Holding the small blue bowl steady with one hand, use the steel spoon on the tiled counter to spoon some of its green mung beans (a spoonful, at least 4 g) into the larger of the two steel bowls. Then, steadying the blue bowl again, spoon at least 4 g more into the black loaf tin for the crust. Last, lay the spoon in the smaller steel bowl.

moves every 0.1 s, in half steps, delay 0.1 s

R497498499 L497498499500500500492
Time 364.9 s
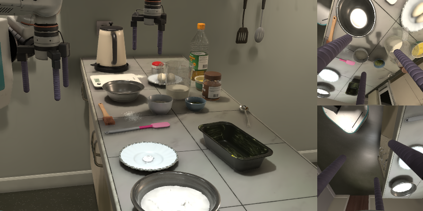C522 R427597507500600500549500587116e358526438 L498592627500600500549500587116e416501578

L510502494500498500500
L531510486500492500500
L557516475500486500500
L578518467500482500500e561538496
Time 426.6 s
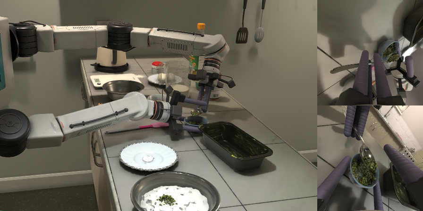C522 R544635558590528534526404510092e402619486 L546636579480584450519453414016e464580638

L511484538
L512482535
L509470532
L505456525496500500500
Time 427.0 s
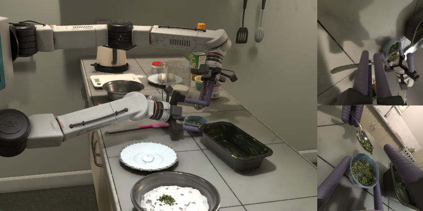C522 R544635558590528534526404510092e402619486 L550632587480585451519454413016e465578637

L500446516492498502500
L501442509492498502500
L502440492492496502500
L503440470495492503500
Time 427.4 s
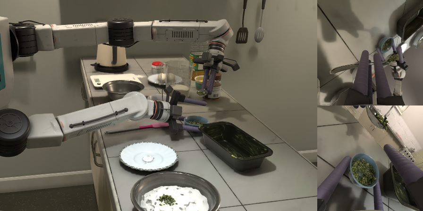C522 R544635558590528533526404510092e402619486 L552619589480581445521449417016e466574632

L505450450497486502500
L506462436497482499500
L506476429497482499500e503502486
L509484425496482500500
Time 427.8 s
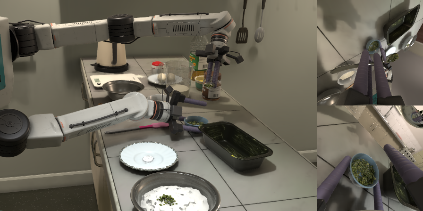C522 R544635558590528534526404510092e402619485 L555611577486580441531448421016e466571630

L509494420496480500500
L510494422497480499500
L509498420497480499500
L510504419497480499500
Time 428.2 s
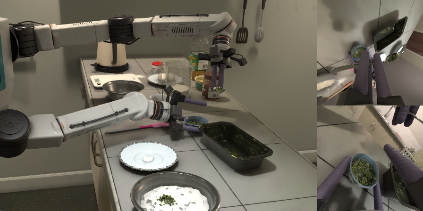C522 R544635558590528534526404510092e402619485 L558611559494579438543446427016e467571627

L510516419497480499500
L510526422497480499500
L509536425496480498500
L507544430496482498500
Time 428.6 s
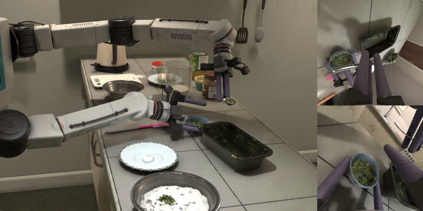C522 R544635558590528534526404510092e402619485 L561617542503578437553445436016e468572623

L506550440497484499500e508532470
L505546450499488498500
L504528475509492492500
L500502496520496486500
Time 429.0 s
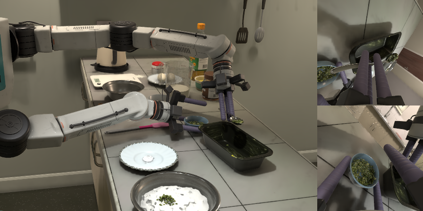C522 R544635558590528534526404510092e402619485 L563627532511579439558445439016e469575619

L496488505527498484500
L496490505532498483500
L498492501534500482500
L499492503534500482500
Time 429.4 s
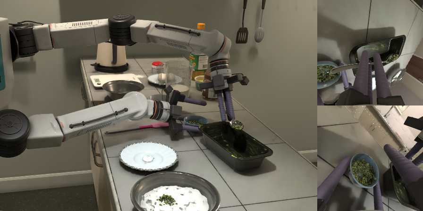C522 R544635558590528533526404510092e402619485 L563625533520587455553452430016e469570618

L497490502533498481500
L494488501531498482500
L493488497532498483500
L493490497534498482500e499484456
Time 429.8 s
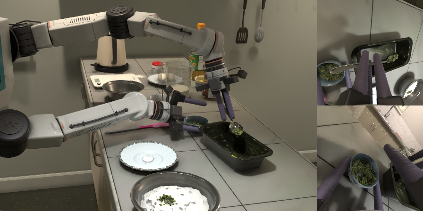C522 R544635558590528534526404510092e402619486 L563624533534592480548465419016e468560612

L494490494534498482500
L494490494532498483500
L490486492532498483500
L488484491533498481500
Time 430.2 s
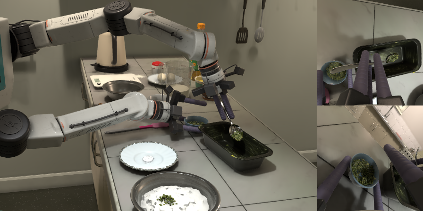C522 R544635558590528534526404510092e402619486 L562622532546589504545480413016e467555602

L488482488533498481500
L490482487534498482500
L489484486532498483500
L486486485532498483500e490508436
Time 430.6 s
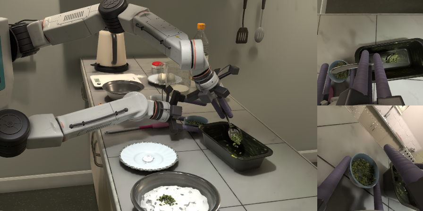C522 R544635558590528534526404510092e402619486 L561620529556580523545494411016e465552593

L486486485534498482500
L486488485532498483500
L488488484526500485500
L490490487521500488500
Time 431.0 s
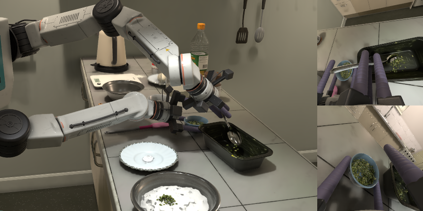C522 R544635558590528534526404510092e402619486 L558617526566563542546511412016e461552578

L491494493512500493500
L495496499505500497500
hold
hold
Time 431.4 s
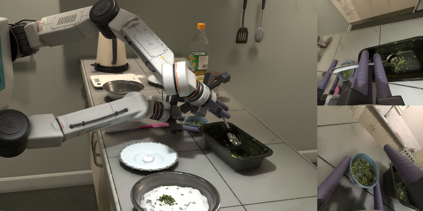C522 R544635558590528534526404510092e402619486 L558616525567558545546515413016e460553574

hold
L496472500
L495446503e498490501
L490424515499496505500e497482514
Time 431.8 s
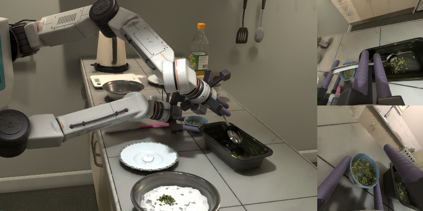C522 R544635558590528534526404510092e402619486 L558611525568558545546514413016e460550575

L484420533496494512500
L479426559493490520500
L472442577493486527500
L469456588490484529500
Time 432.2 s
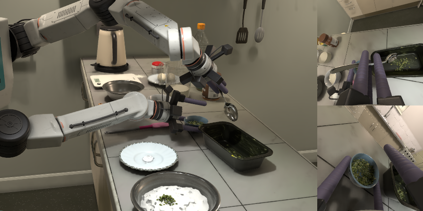C522 R544635558590528534526404510092e402619486 L555597534558567547549517415016e459544582

L465468590488482530500e505488560
L465482593488482530500
L465494593486484532500
L465500593486484532500
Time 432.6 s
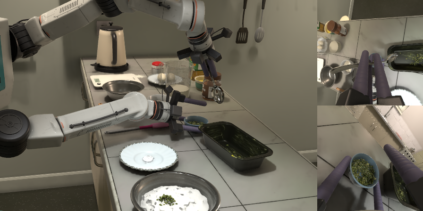C522 R544635558590528534526404510092e402619486 L548592554536582545555521419016e459538597

L466502595486482532500
L464504596486482532500e504512561
L463508594485484530500e505516562
L464528589486484527500
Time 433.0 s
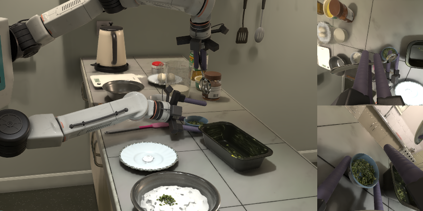C522 R544635558590528534526404510092e402619486 L540594577508593536559525423016e459538617

L467546578489486525500
L478568548492490518500
L489578516497494511500
L496568489503496505500
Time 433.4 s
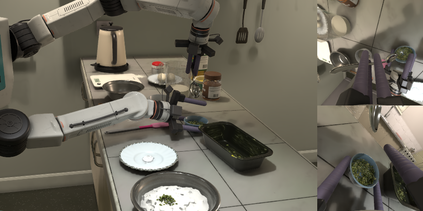C522 R544635558590528533526404510092e402619486 L536608588492595530561529426016e460544626

L500548469508498502500e521530457
L501534462508500502500
L502532464507500500500
L501526474
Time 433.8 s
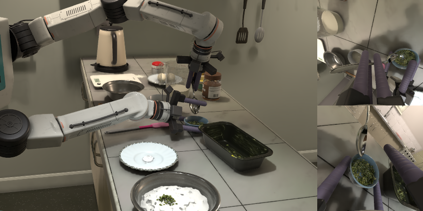C522 R544635558590528534526404510092e402619485 L536616582490593535561534428016e463548620

L500520484
L500518488
L500516488
L498518489497500499500
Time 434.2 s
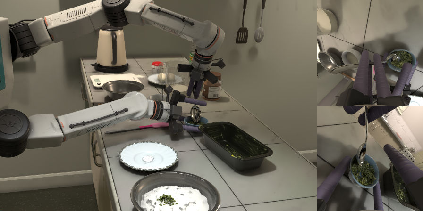C522 R544635558590528534526404510092e402619486 L537622578490593536561534429016e464550615

L498520492493500500500
L498520497489500497500
L497520499486500497500
L496518498481500495500
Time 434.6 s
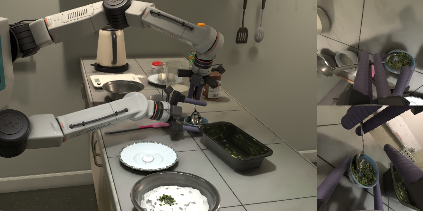C522 R544635558590528534526404510092e402619486 L538627577491595531562529427016e465552616

L498518497476500495500
L498518497475500496500
L500518496474500495500e498530548
L499520494474500495500
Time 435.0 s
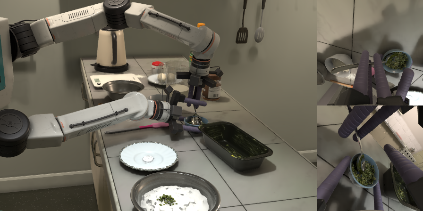C522 R544635558590528533526404510092e402619486 L538631576494599514562514423016e464555626

L497520495474500495500
L497520495471500494500
L498520497468500493500
L497518499468500493500
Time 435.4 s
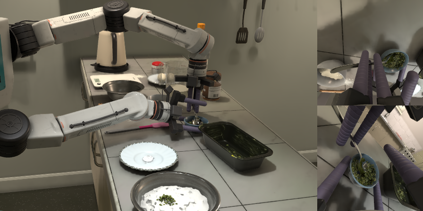C522 R544635558590528534526404510092e402619485 L538636575499600492562495422016e461560639

L497516499468500493500
L498512497471500494500
L498508497474500495500
L498502497477500497500
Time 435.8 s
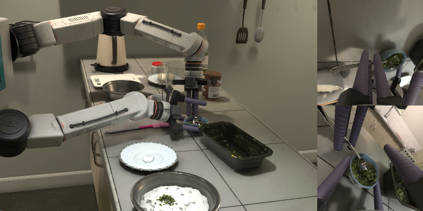C522 R544635558590528534526404510092e402619485 L538641575503595468561472426016e456568653

L496500498482500497500
L496498498482500497500
L496494498484500496500
L498492497486500497500
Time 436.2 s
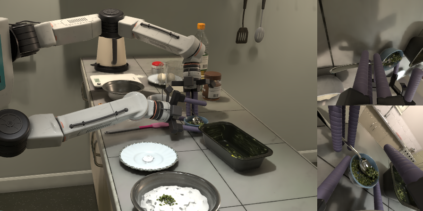C522 R544635558590528534526404510092e402619485 L538641575505590456561463430016e454571657

L498490497487500498500
L497488499489500497500
L496484505492498498500
L495482508493500500500
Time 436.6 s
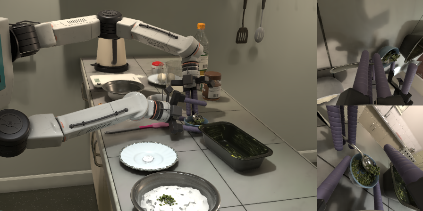C522 R544635558590528534526404510092e402619485 L538639575507585448560455434016e451573661

L494482506493500500500
L496490505
hold
hold
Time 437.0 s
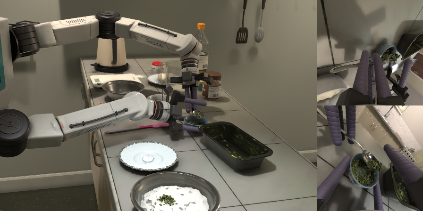C522 R544635558590528534526404510092e402619485 L538637576507584446560453436016e450573663

hold
hold
L493492509497500499500
L492486518493500497500
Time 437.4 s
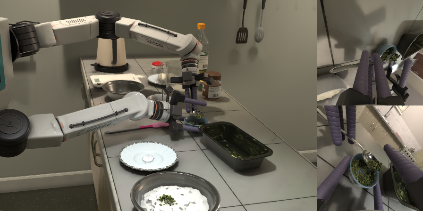C522 R544635558590528534526404510092e402619485 L538637576507584446560453436016e450573663

L493482523493502497500
L493480523493502497500
L492472518492500498500
L493464516492500498500
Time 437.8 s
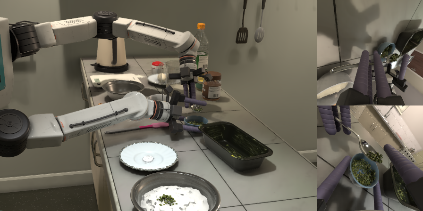C522 R544635558590528534526404510092e402619485 L537633581509580441559448438016e445575668

L494454513493500500500
L496448509493500500500
L501442495493500500500
L508440479495500499500
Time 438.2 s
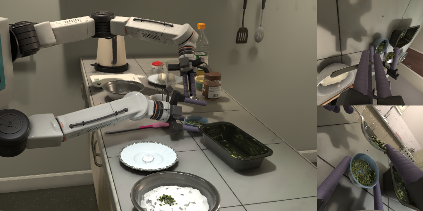C522 R544635557590528533526404510092e402619485 L537623583509577437559444441016e443574670

L517446458
L525454441e542480449
L531470430e544482441
L531482430e541488440
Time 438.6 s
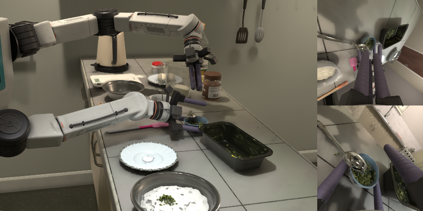C522 R544635558590528533526404510092e402619485 L543613572509576436558444441013e451569661

L517490455e526494461
Le510500485
hold
hold
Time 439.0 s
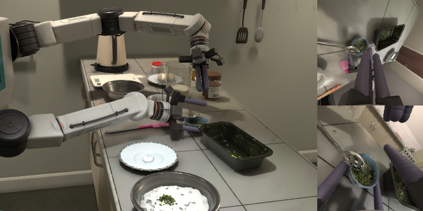C522 R544635558590528534526404510092e402619486 L545612566509576436558444442013e454569657

hold
hold
hold
hold
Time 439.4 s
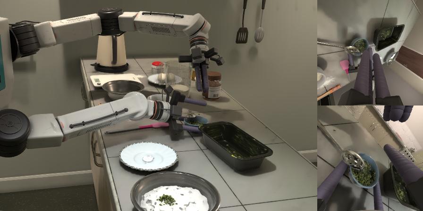C522 R544635558590528534526404510092e402619485 L545612566510576436558443442013e454569657

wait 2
L494504506505492504517
L491512512510484508500
L490518518514478512500
L489522521516476516500
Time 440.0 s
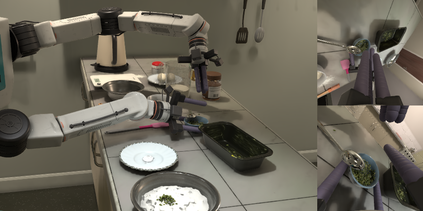C522 R544635558590528534526404510092e402619485 L545614567511579439563447443015e453568657

L487524522518474515500
L488526523518472515500
L486526523519472517500
L486526523519474517500
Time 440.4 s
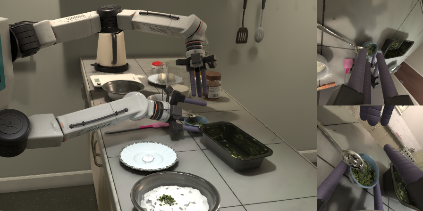C522 R544635558590528534526404510092e402619485 L542621573512588453581464454030e453565657

L486524523519474517500
L486524523519474517500
L486524523518474515500
L486524523518472515500
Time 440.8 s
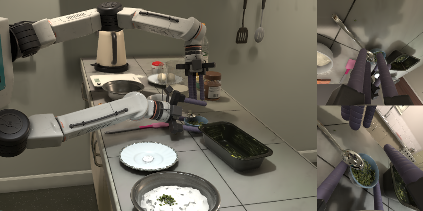C522 R544635558590528534526404510092e402619485 L540627578508595468593481467030e454562655

L486524523519472517500
L484522521516474516500e515498475
L485518518514478512500
L489516516513484511500
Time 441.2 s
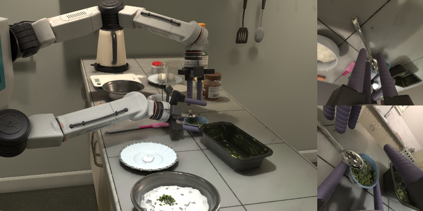C522 R544635558590528534526404510092e402619485 L537633583502598481599496486030e455561651

L492506507509490507500
L494500501
hold
R496496500
